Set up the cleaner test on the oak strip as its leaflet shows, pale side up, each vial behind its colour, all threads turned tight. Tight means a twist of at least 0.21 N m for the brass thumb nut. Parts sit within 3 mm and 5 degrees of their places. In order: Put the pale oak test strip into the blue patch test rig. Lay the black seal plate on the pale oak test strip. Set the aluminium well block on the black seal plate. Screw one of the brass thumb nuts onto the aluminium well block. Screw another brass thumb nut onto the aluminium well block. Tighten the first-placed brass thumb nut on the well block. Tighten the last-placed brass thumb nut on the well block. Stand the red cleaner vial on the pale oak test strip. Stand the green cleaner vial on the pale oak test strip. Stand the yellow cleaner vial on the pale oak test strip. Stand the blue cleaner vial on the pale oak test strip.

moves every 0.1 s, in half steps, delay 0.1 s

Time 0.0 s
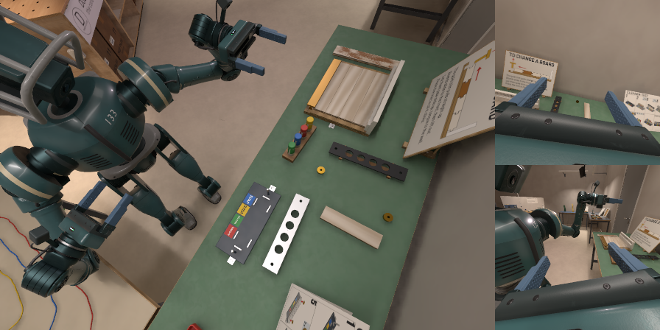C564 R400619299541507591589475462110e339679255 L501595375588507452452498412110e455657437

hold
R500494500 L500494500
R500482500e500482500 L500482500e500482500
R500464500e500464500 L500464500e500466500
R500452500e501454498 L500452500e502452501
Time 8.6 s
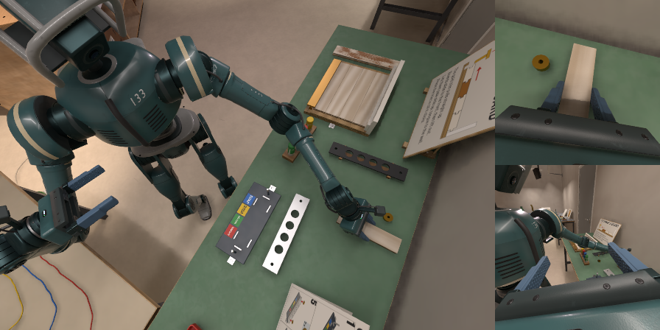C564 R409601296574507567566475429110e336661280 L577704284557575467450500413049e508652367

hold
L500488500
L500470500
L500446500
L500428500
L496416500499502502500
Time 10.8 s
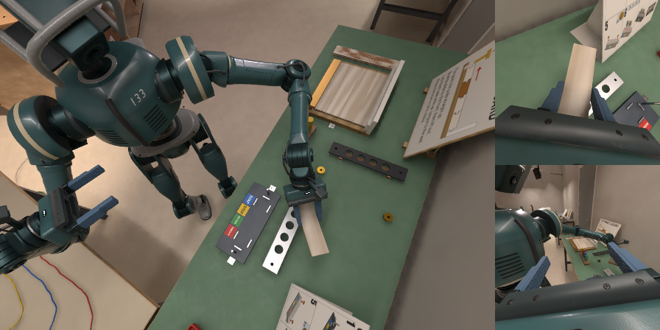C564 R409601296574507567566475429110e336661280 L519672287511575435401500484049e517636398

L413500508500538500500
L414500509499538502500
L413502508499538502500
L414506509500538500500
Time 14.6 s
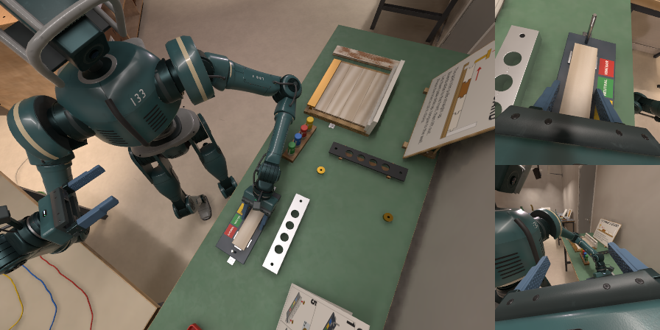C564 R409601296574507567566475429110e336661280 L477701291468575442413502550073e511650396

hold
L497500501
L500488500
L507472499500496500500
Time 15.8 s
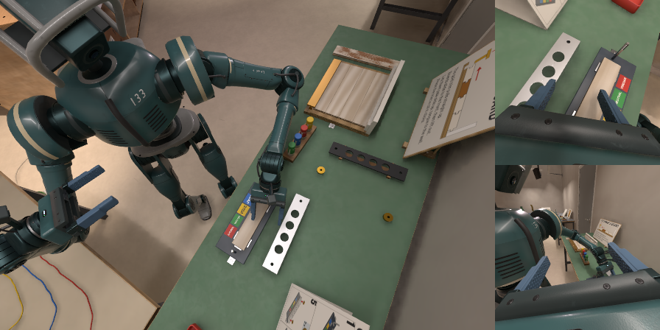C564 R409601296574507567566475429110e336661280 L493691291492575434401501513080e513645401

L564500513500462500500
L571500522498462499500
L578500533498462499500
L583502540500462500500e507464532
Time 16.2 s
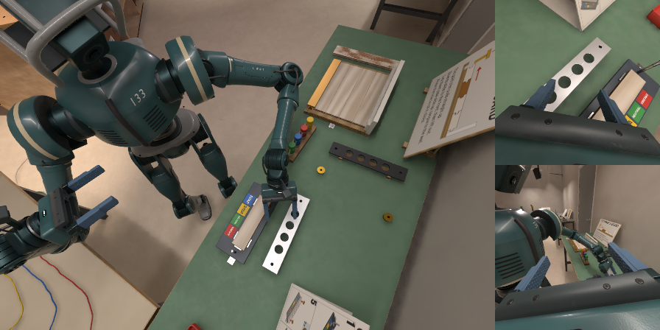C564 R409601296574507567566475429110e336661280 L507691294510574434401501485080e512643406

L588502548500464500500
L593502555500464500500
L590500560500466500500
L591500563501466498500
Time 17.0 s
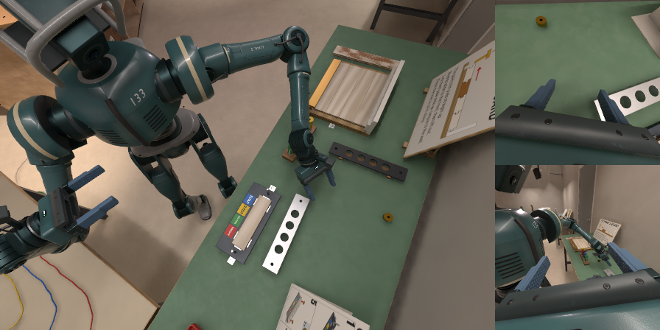C564 R409601296574507567566475429110e335661280 L546692319541574447421500439080e518611413

L588498573500472500500
L588500573502470501500
L588500573502472501500
L586502572500472500500e498480495
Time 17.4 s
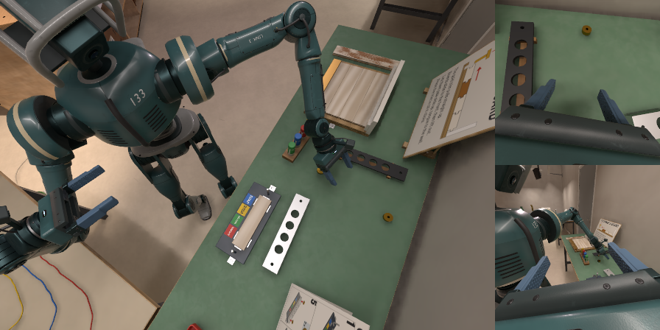C564 R409601296574507567566475429110e335661280 L564691334551574456434500425080e518599410

L584500571500472500500
L574502565501476498500
L556500548501482498500
L536500530500488500500
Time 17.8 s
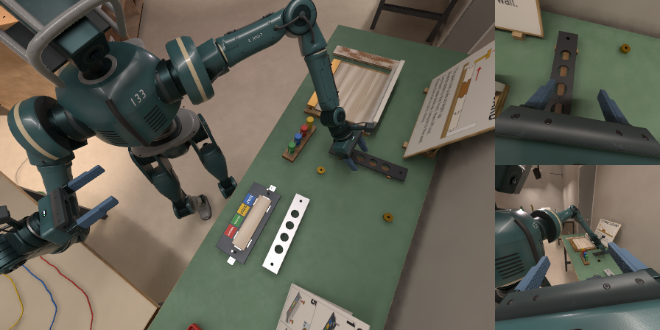C564 R409601296574507567566475429110e336661280 L581692348558574466449500414080e518598410

L518500513
L504500505
hold
hold
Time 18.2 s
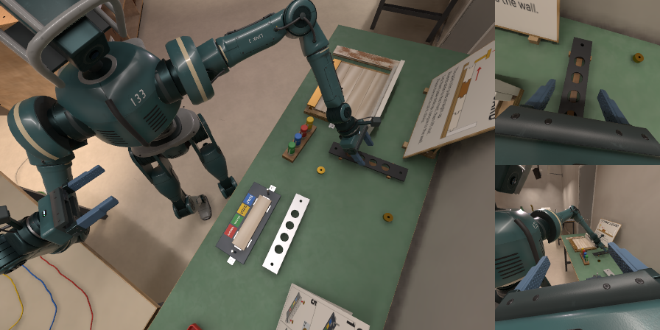C564 R409601296574507567566475429110e336661280 L584692351559574468452499412080e518598410

L507508495
L517516491499498497500
L522526490
L520530489499498497500
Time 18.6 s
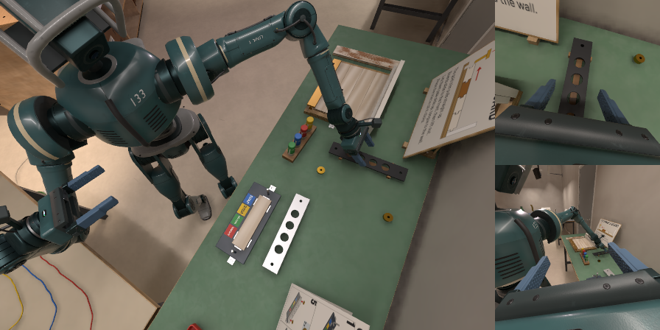C564 R409601296574507567566475429110e336661280 L586694350560573468453500412080e518604410

L515534495499498497500
L507534499
L503530499
L500520496
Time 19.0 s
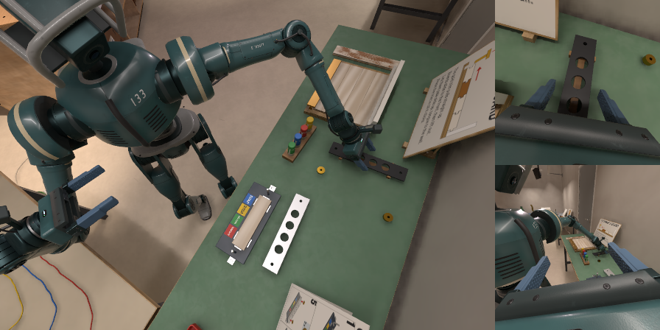C564 R409601296574507567566475429110e336661280 L589701349560573468454500411080e515622416

L499512497
L500504500
hold
hold
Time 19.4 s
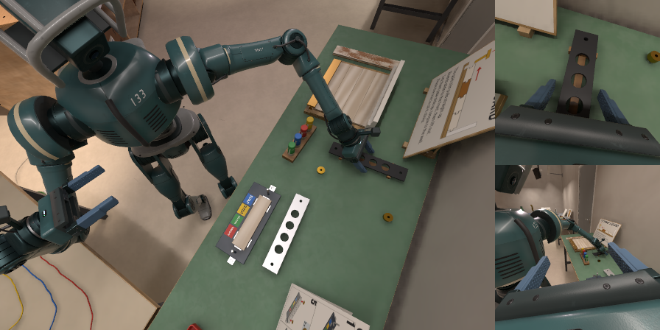C564 R409601296574507567566475429110e336661280 L589703349561573468454500411080e515625417

L500500500500500500460
L500500500500500500460
L500500500500500500461
hold
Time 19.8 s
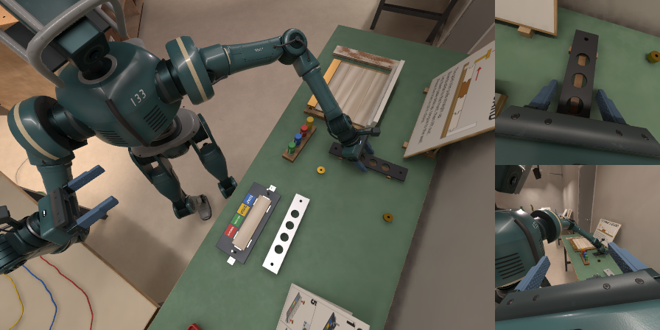C564 R409601296574507567566475429110e336661280 L589703349561573468454500411064e515625417

hold
hold
hold
hold
L500486500
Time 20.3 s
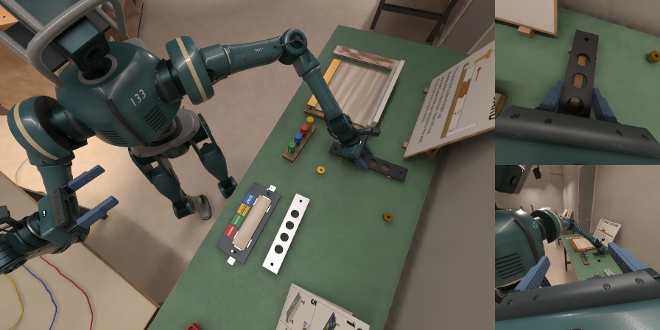C564 R409601296574507567566475429110e336661280 L589703349561573468454500411054e515625417

L500470500
L496452495e522400469
L489442491500502500500
L475436483501504503500
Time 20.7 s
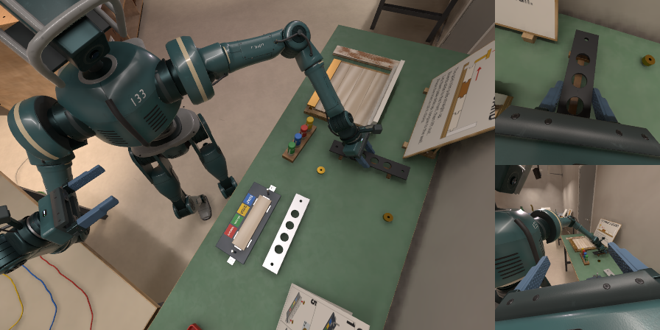C564 R409601296574507567566475429110e336661280 L588696348561572468454500411054e518607411

L456440473501506503500
L438450460500510500500
L424466448500514500500e494466499
L413480439500516500500e498482496
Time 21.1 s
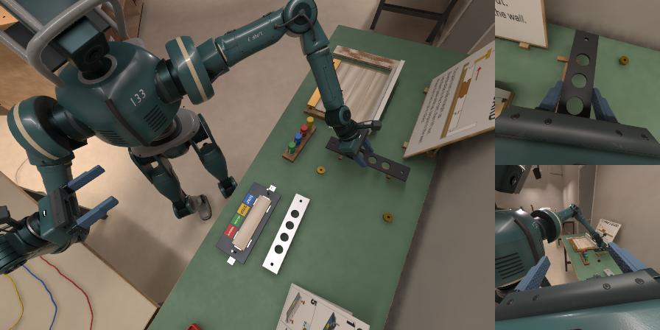C564 R409601296574507567566475429110e336661280 L578685341559573465448500414054e517593408

L407488433499518502500e500498500
L407494433499518502500e504516498
L405494432500518500500e506526497
L404496434500520500500e507536499
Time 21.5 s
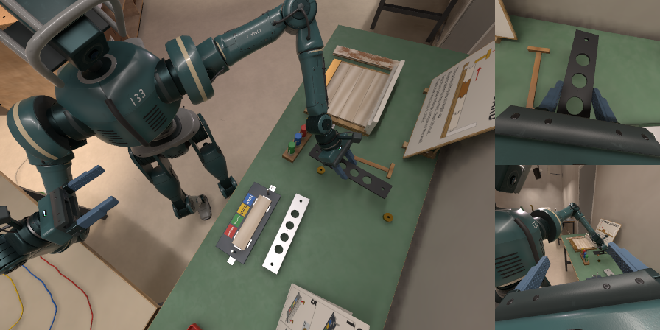C564 R409601296574507567566475429110e336661280 L558682328554573458438500422054e518595407

L402496433497524501500e508542498
L400496437497528501500e509524484
L403496440500530500500e510496458
L400498441500536500500e509480443
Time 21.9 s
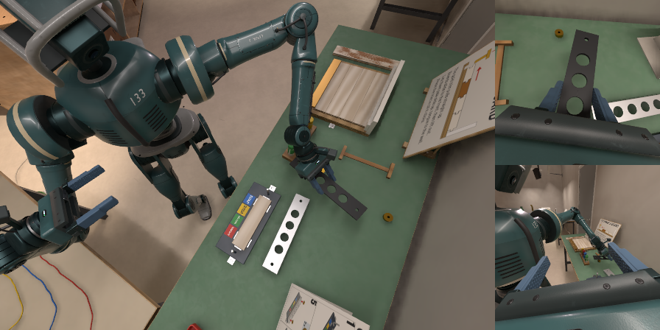C564 R409601296574507567566475429110e335661280 L538681314546573449425500434054e520600403

L403498445499540502500
L411496454499540502500
L419496461501540503500
L426496467500538500500
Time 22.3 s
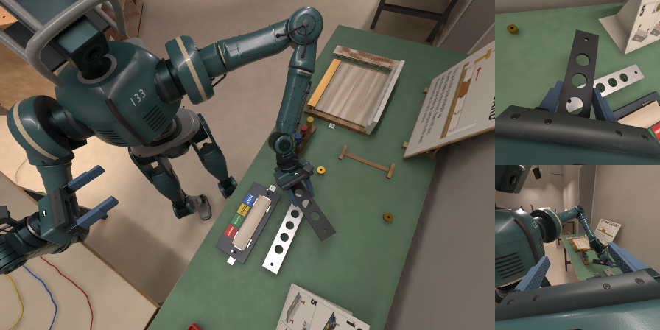C564 R409601296574507567566475429110e335661280 L518681303530573438410501457054e521595393

L433496471499538502500
L439496477499540502500
L445496480500540500500e500492484
L445498483500540500500e501500487
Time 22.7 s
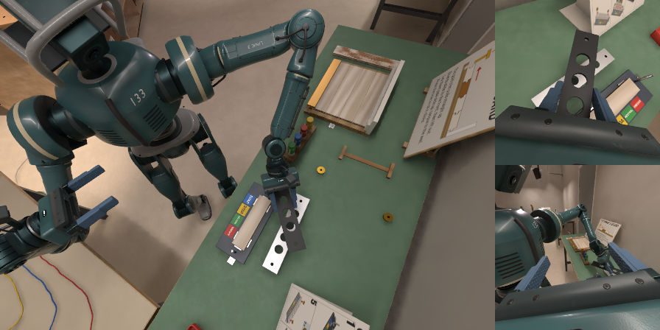C564 R409601296574507567566475429110e335661280 L504680297511573433401500485054e521593388

L446498486500540500500e501498487
L448498486499538502500e499496481
L446498486499538502500e496490470
L446500486500540500500e493484459
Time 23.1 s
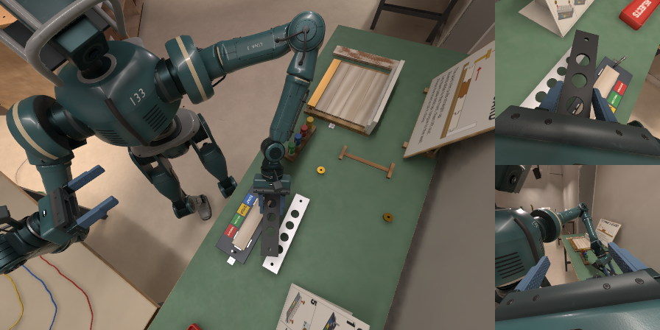C564 R409601296574507567566475429110e335661280 L493680294491573432401500513054e521592383

L448500486500540500500e492478454
L450504487500536500500e491482451
L455512490500532500500
L465518494500526500500
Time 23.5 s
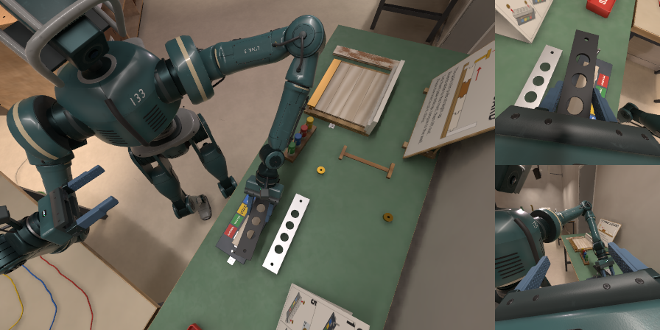C564 R409601296574507567566475429110e335661280 L481681291473574438408501540054e519589373

L480518495499516502500
L490512497
L498506499
hold
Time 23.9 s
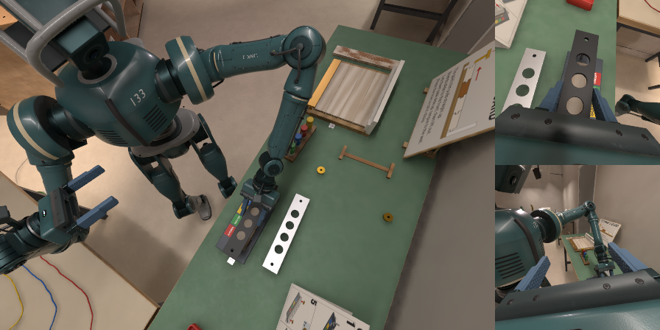C564 R409601296574507567566475429110e336661280 L477684290467573441413500549054e519590369

hold
hold
L499502502
L497506501
L497510498499500497500
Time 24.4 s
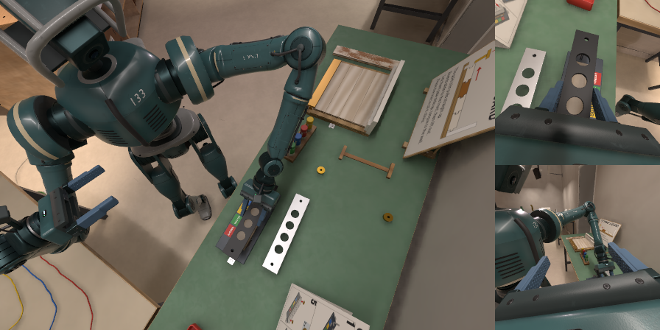C564 R409601296574507567566475429110e336661280 L477685290467573441413500549054e519591370

L499510497
L498512499
L497510501
L499512502
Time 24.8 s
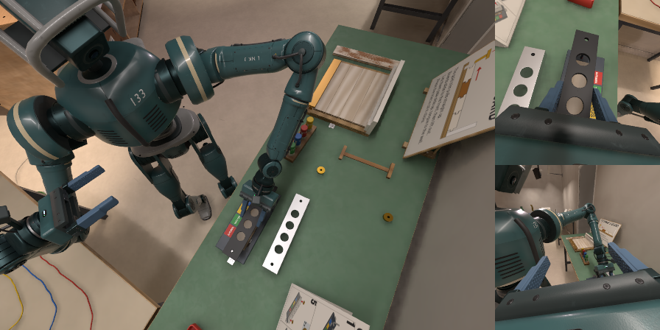C564 R409601296574507567566475429110e335661280 L477687290468573440413501549054e520595370

L500510500
L501510503e497502489
L501508503500502500500
L501506503
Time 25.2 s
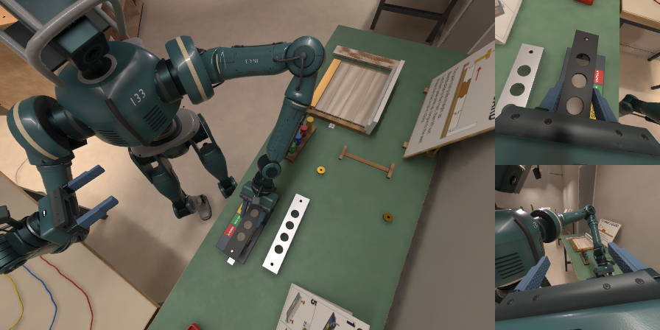C564 R409601296574507567566475429110e335661280 L477689290468573440413502549054e520596369

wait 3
L502500501
L503498499
L503496499500498500500
hold
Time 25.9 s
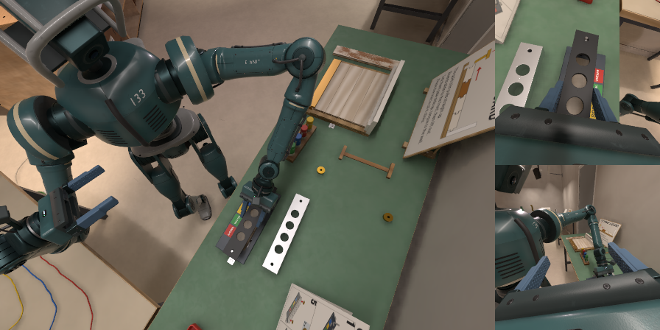C564 R409601296574507567566475429110e336661280 L477690290467573440413501549054e520596369

L501498503
hold
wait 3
L501496503497500501500
hold
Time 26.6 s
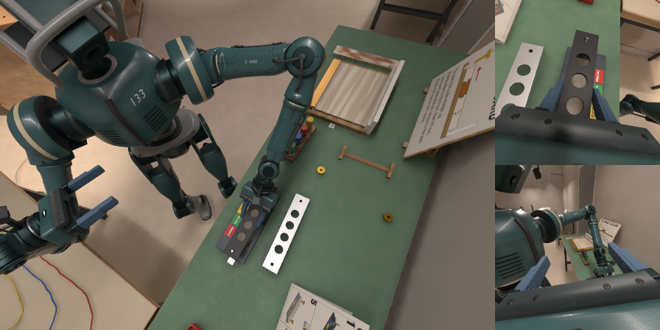C564 R409601296574507567566475429110e336661280 L477689290468573440413502549054e520596369

L500496504
hold
L500500504
L500500504
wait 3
L500500504502500501500
L500500504503500502500
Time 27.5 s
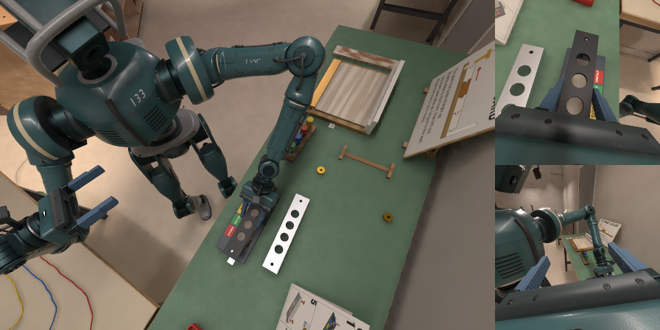C564 R409601296574507567566475429110e336661280 L477689290468572439413502549054e520596370

hold
L498500503
L497502501
hold
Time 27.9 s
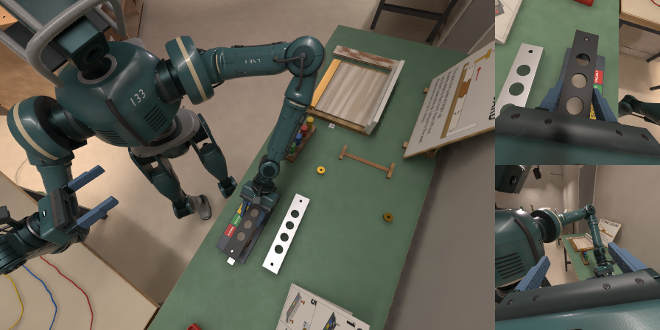C564 R409601296574507567566475429110e336661280 L476689290467573440413501549054e520595369

L503502499
L504502500
hold
L501500503
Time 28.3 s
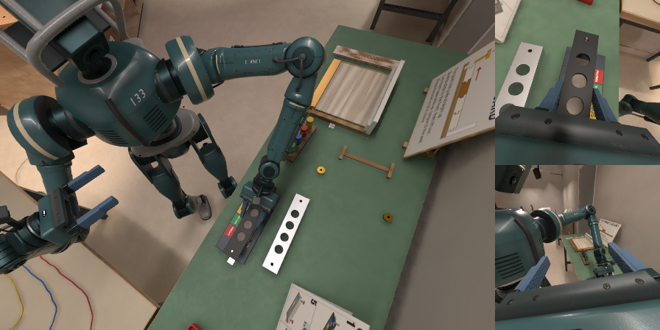C564 R409601296574507567566475429110e336661280 L477689290467573440413501549054e520596369

hold
hold
L501500503
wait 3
L500500504
hold
L498500503501500498500
L499500502
hold
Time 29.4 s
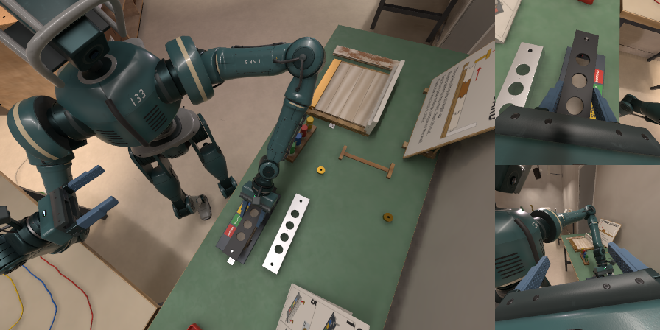C564 R409601296574507567566475429110e336661280 L476689290468573440413501549054e520596369

L503500499
L504500500
L505500503
hold
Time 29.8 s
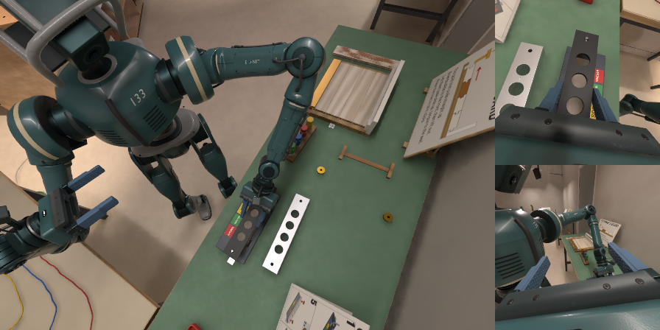C564 R409601296574507567566475429110e335661280 L477689290467573440413501549054e519596368

hold
L502500504500500500500
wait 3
R500508500e500508500 Le498498503
R502518501e500516500 L503498502e498498503
R502526501e500526500 Le495498504
R501530503e500530500 Le493496505
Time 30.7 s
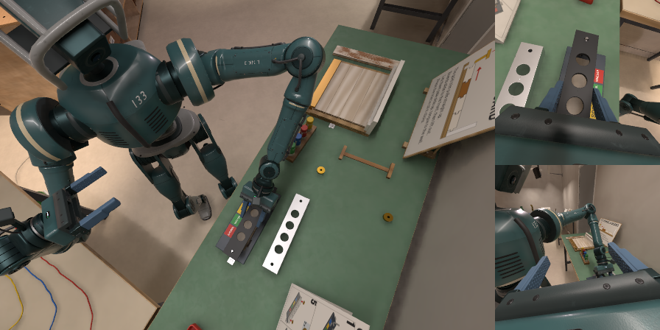C564 R409604296574507567566475429110e335665280 L477689290467573440413501549054e519596369

R499534502e500536500 Le491496504
R500534500e501536498 L503500502e488496505
R502534501e501534498 Le488498505
R502526501e501528498 Le491498504
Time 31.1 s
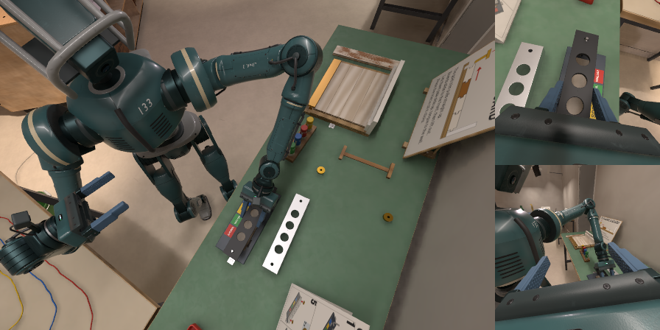C564 R409611296574507567566475429110e335672280 L477689290467573440413501549054e517595370

R502520501e500520500 L503502502e494500503
R499510502e500512500
R500504500
hold
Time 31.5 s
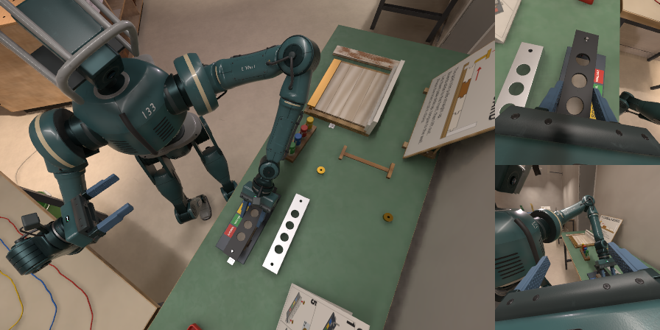C564 R409614296574507567566475429110e336675280 L477689290467573440413501549054e516595370

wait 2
L503504502
L502506501498500499500
L500510500
L500512500498500499500
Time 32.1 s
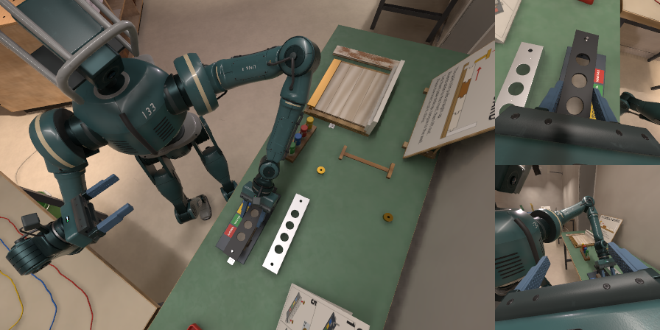C564 R409614296574507567566475429110e336675280 L477690290467573439413502549054e517597370

L500512500
L500508500
hold
L500504500
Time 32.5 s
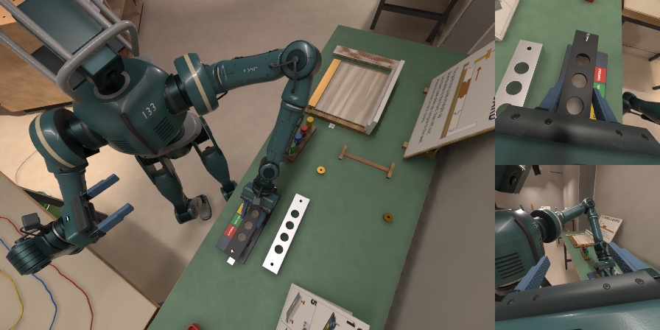C564 R409614296574507567566475429110e336675280 L477692290468573439413502549054e517599370

hold
L497506501
hold
L500500500
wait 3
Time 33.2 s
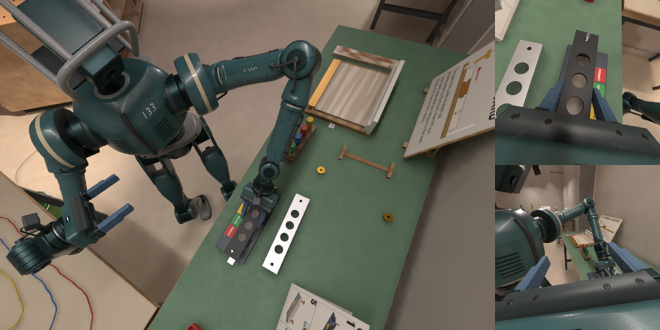C564 R409614296574507567566475429110e336675280 L477692290468573439413502549054e517599371

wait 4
L499500497
hold
L500502500
L501502503
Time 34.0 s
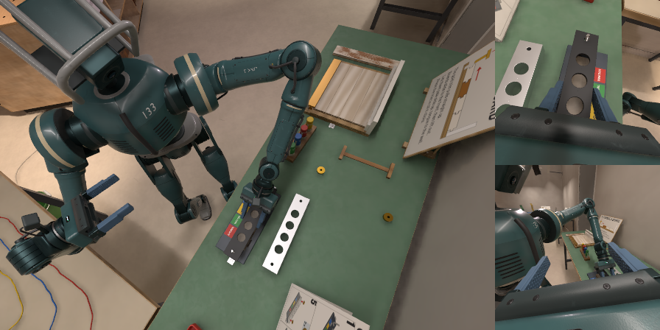C564 R409614296574507567566475429110e336675280 L476692289468572439413502549054e517599370

L500504504
L496504502
L496502500
L499500497
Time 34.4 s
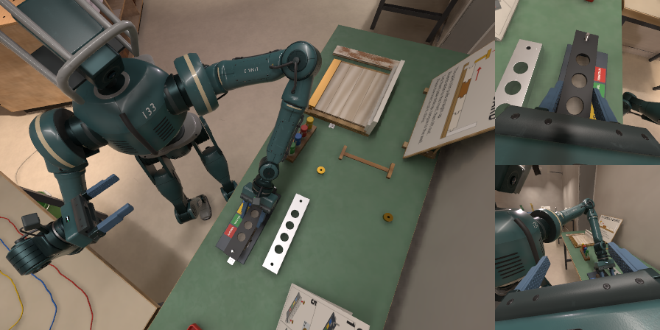C564 R409614296574507567566475429110e336675280 L476693290468573439413502549054e518600370

L501502498
L502506501
L502508501
L500510500
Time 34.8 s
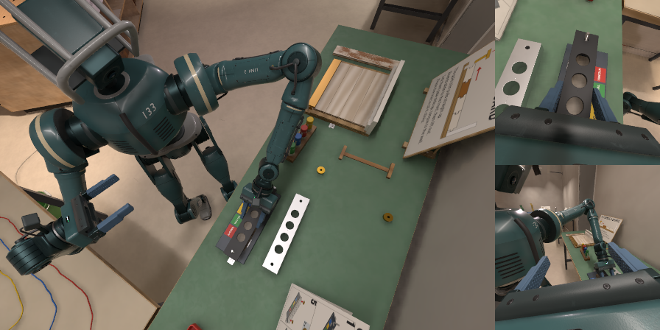C564 R409614296574507567566475429110e336675280 L476694290468573439413502549054e518601370

L500512500
L500512500e508522507
L500512500e508522509
L500510500e503518502
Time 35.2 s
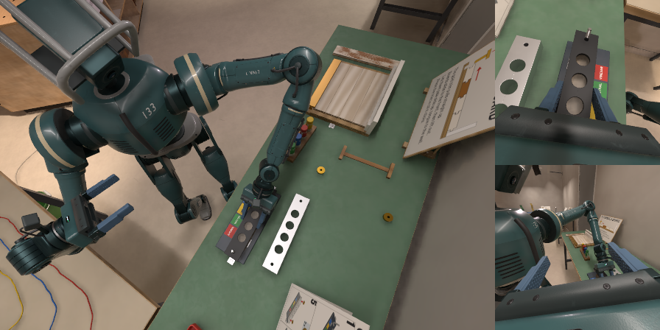C564 R409614296574507567566475429110e336675280 L476696290468573440413502549054e519605371

L500510500498500499500e503514502
L500510500e503514502
L500512500e503514499
L500512500e503514499
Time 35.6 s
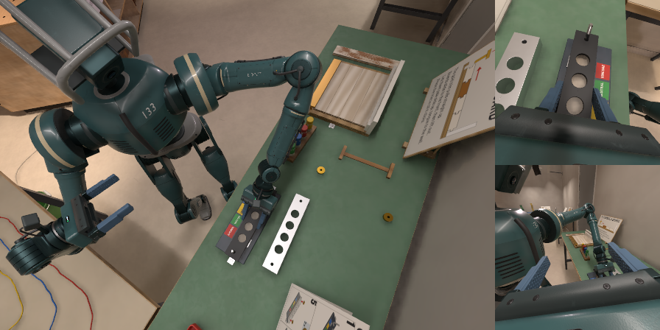C564 R409614296574507567566475429110e336675280 L476699290468572439413503549054e520608371

L500508500e501510498
Le500508500
hold
hold
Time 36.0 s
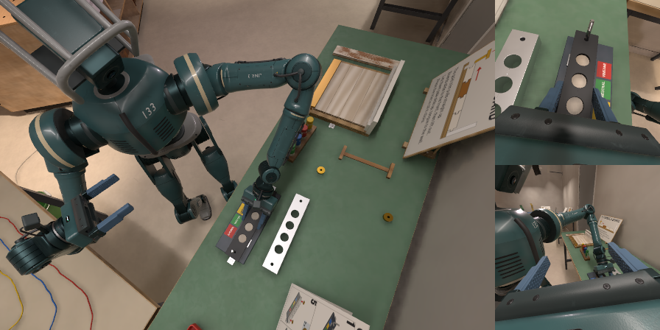C564 R409614296574507567566475429110e336675280 L476700290468573439413502549054e520609371

hold
L500500500500500500500
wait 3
L500500500500500500526
hold
hold
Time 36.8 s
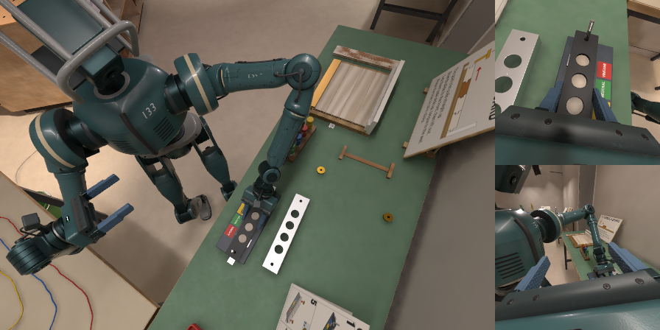C564 R409614296574507567566475429110e336675280 L476700290468573439413502549059e520609371

hold
hold
hold
L500498500
L500492500
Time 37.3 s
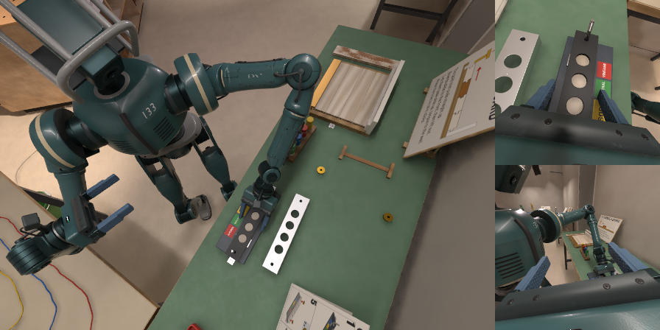C564 R409614296574507567566475429110e336675280 L476700290468573439413502549080e520609371

L500478500
L500462500
L500450500
L500442500
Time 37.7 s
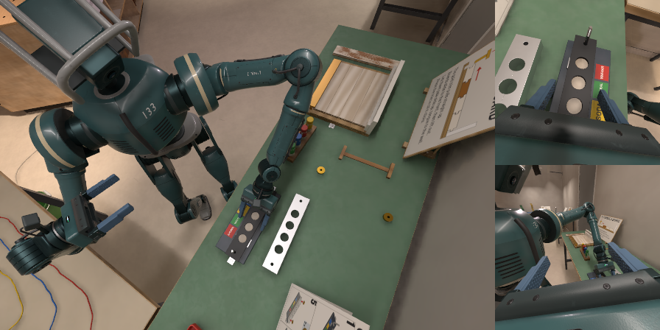C564 R409614296574507567566475429110e336675280 L476694290468572439413502549080e518601371

L501440498
L501444498
L501452498
L500464500
